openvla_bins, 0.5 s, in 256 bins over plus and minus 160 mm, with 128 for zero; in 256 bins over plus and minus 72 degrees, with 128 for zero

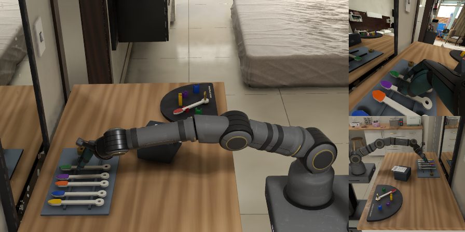R -275 140 1648, -59 70 40, -2 -51 86, 10, tips 13 24 105, 13 55 105, 5 37 62. Base. Camera 1852, -3 -86 -50

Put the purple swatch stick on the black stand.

129 153 143 127 128 128 31 128 128 128 128 128 128 128 128 128 128 128 128
